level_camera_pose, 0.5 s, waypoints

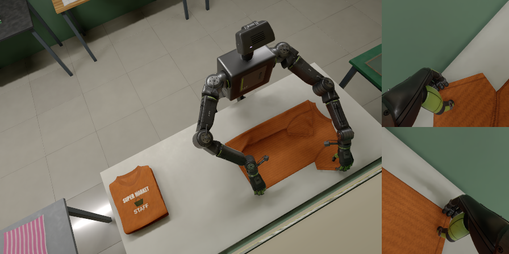R 234 1456 319, 0 100 1, 46 1 -89, 36, tips 15 22 124, 21 72 126, 4 73 126, -12 72 121, -28 75 109. L 705 1455 436, -1 100 0, -21 0 98, 37, tips 15 -21 125, 21 -72 125, 4 -73 125, -13 -73 121, -28 -75 109. Base. Camera 1479, -10 89 45, 99 12 0
R559864330500600501546501411036t500500500i500500500m500500500r500500500l500500500 L676864359499600500479500598037t500500500i500500500m500500500r500500500l500500500 B500500500

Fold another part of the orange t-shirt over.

R559866330500600501546501411036 L676866359499600500479500598036
